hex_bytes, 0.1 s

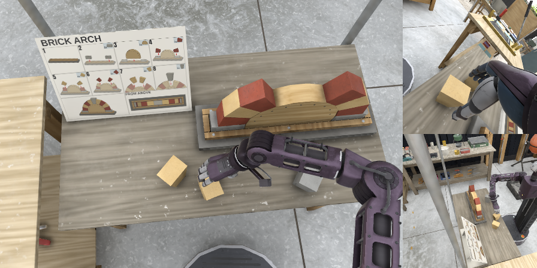R 48 968 196, 0 100 -1, -96 -1 -26, 76, tips 13 -5 104, 18 83 105, 3 84 105, -10 84 102, -23 82 89. Base. Camera 1873, 0 95 32, 100 0 0

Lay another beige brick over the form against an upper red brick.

7F484C8597F47EB7B40E1800800800800800800800800800800800800800800800800800800
